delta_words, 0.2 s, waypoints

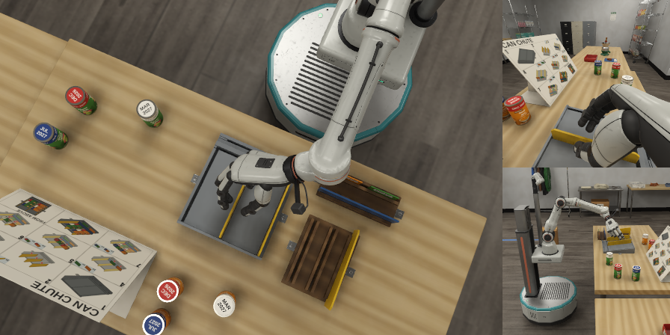R -31 1111 86, -30 82 -49, -88 -4 47, 29, tips 21 41 176, 34 91 178, 10 90 178, -14 57 87, -31 57 78. Base. Camera 1220, 1 99 16, 100 -1 0

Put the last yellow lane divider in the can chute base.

R right 33 up 12 near 20 tipright 1 close 1t500501500i500501500r500500503l501499504
